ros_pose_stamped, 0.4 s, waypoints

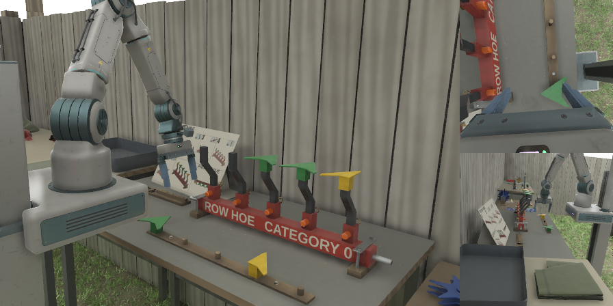R 401 0 180, 0 -27 -96, -100 0 0, 107. Base. Camera -465 -929 552, 75 63 -22, 65 -76 2
pose: {position: {x: 0.4011, y: 0.0004, z: 0.1796}, orientation: {x: 0.700, y: -0.701, z: 0.096, w: 0.094}}
gripper: {position: 0.1073}
base: {forward: 0.0000, left: 0.0000, turn_left: 0.000}

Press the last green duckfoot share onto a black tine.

pose: {position: {x: 0.3537, y: 0.0422, z: 0.0851}, orientation: {x: 0.701, y: -0.701, z: 0.092, w: 0.092}}
